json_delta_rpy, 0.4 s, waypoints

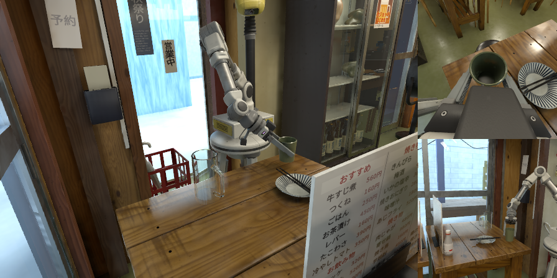R 454 -98 70, 43 62 -65, 82 -57 0, 61. Camera 1053 -731 443, -84 42 -35, 47 88 -7

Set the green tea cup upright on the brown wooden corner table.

{"arm": {"position": {"x": -0.6, "y": 0.6, "z": -28.5}, "rotation": {"roll": -0.1, "pitch": 0.0, "yaw": -0.1}, "grip": 0.60}}
